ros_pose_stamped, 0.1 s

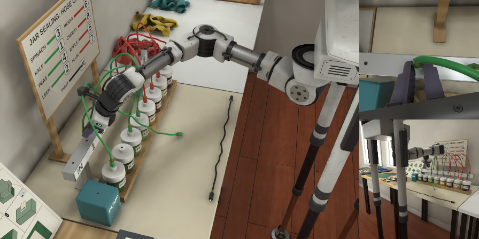R 895 242 1019, 56 13 -82, 25 -97 1, 13. Base. Camera 381 1006 1896, 19 -70 -69, -97 -26 0
pose: {position: {x: 0.8952, y: 0.2422, z: 1.0189}, orientation: {x: -0.946, y: -0.122, z: -0.300, w: 0.031}}
gripper: {position: 0.0134}
base: {forward: 0.0000, left: 0.0000, turn_left: 0.000}

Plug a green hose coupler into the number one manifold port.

pose: {position: {x: 0.8953, y: 0.2411, z: 1.0103}, orientation: {x: -0.945, y: -0.119, z: -0.305, w: 0.027}}
gripper: {position: 0.0005}
